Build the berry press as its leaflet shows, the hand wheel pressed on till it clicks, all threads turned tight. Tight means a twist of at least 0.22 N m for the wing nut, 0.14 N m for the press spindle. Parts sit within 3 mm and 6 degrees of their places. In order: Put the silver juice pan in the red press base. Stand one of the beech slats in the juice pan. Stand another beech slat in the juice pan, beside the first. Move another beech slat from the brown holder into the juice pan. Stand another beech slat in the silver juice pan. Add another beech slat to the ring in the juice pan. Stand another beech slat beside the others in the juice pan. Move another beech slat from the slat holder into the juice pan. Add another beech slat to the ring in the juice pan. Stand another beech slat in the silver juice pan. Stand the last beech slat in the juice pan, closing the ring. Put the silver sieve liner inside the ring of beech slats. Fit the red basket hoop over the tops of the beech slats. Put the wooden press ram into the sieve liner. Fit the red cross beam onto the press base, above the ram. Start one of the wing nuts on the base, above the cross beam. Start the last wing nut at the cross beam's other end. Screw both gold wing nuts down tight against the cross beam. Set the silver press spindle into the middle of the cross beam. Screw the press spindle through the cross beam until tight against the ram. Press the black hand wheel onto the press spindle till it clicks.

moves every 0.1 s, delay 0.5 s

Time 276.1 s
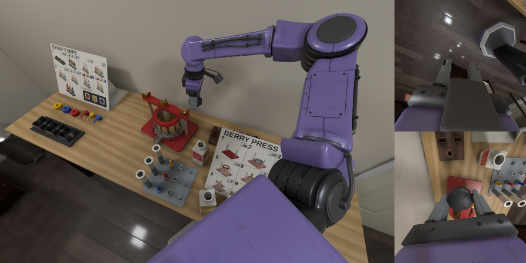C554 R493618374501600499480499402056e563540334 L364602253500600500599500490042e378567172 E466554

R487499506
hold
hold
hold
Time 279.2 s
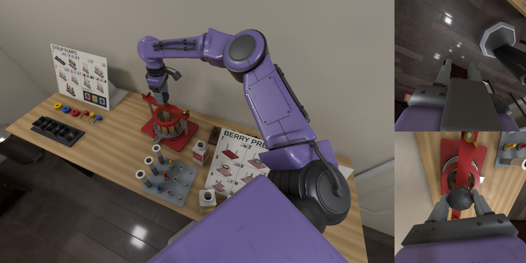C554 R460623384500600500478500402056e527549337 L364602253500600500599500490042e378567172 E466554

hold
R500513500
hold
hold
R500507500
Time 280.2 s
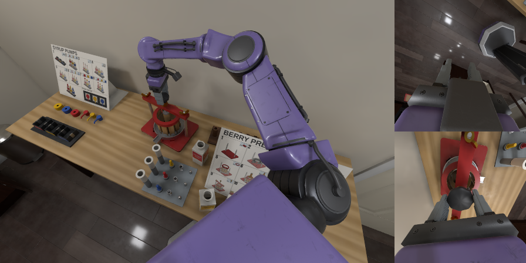C554 R460623385500600501478500402056e526549338 L364602253500600500599500490042e378567173 E466554

hold
hold
R500500500500500500500
hold
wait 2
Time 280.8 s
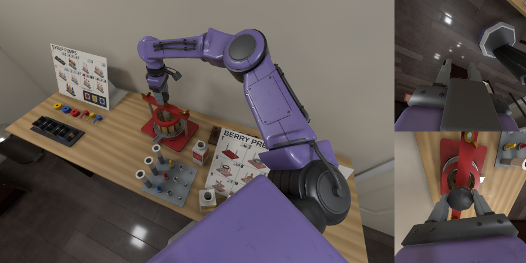C554 R460623384500600500478500402056e527549337 L364602252500600500599500490042e378567172 E466554

R500500500500500500514
hold
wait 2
R501494499
R501480500
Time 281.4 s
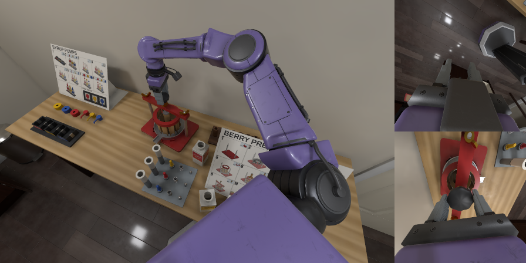C554 R460623384500600500478500402056e527549337 L364602253500600500599500490042e378567172 E466554

R503462499
R508445498
R520442494
R538451489e542471494
R555467485499500499515e559475495
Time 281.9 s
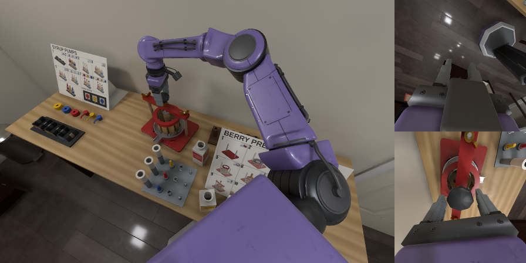C554 R460623384500600500478500402070e527548337 L364602252500600500599500490042e378567172 E466554

R567483482e571482494
R572494481499500499519e575489491
R573500479e576497488
R571502479e574505485
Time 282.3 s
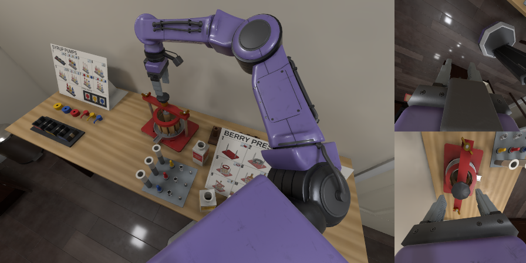C554 R464606383500600501478500402070e531541335 L364603253500600500599500490042e379567172 E466554

R569503479
R563507481
R549512485
R533514489
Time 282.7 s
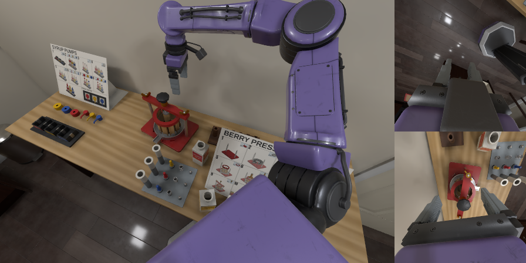C554 R485600378500600501478500402094e551534333 L364602252500600500599500490042e378567172 E466554

R516511494
hold
R501502499
hold
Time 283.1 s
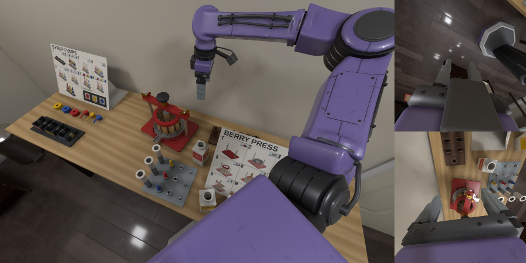C554 R507600372500600501478500402094e576536327 L364602253500600500599500490042e378567172 E466554

hold
hold
hold
hold
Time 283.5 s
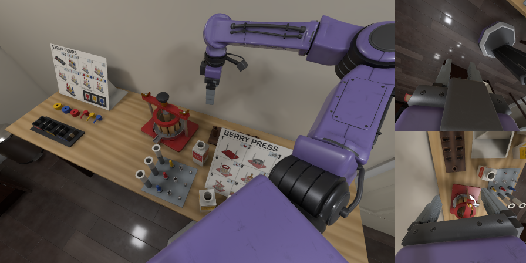C554 R513604369500600500478500402094e584541325 L364602252500600500599500490042e378567172 E466554

hold
hold
hold
hold
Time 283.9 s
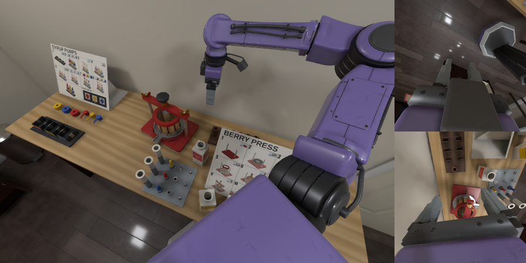C554 R513604369501600500478500402094e584541325 L364602253500600500599500490042e378567172 E466554

hold
hold
hold
hold
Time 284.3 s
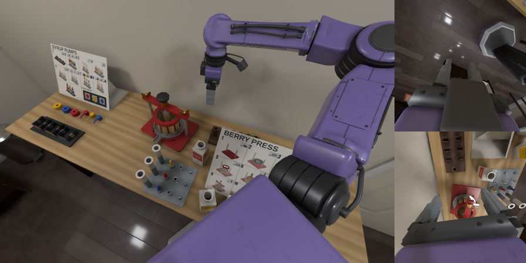C554 R513604369501600500478500402094e584541325 L364602253500600500599500490042e378567172 E466554

hold
hold
hold
hold
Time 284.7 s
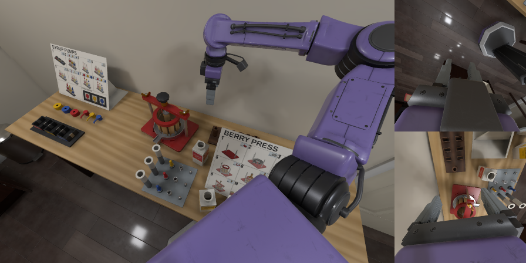C554 R513604369501600500478500402094e584541325 L364602253500600500599500490042e378567172 E466554

done
